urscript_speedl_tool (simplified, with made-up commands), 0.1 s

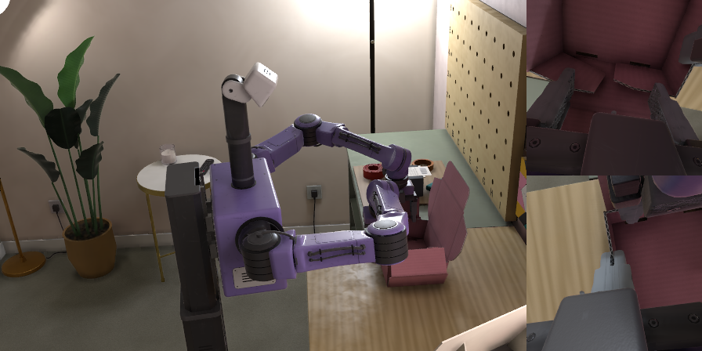R 273 994 1649, 0 89 45, 100 0 -1, 2. L 347 976 1703, 3 100 0, -100 3 1, 86. Base. Camera 1063, -4 42 91, 100 8 0

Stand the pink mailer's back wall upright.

right: speedl(in_tool([0.000, 0.000, 0.000, 0.00, 0.00, 0.00]), a=5)
right: rq_move(255)
left: speedl(in_tool([-0.005, 0.018, 0.000, 0.00, 0.00, 0.00]), a=5)
left: rq_move(21)
set_base([0.000, 0.000, 0.00])
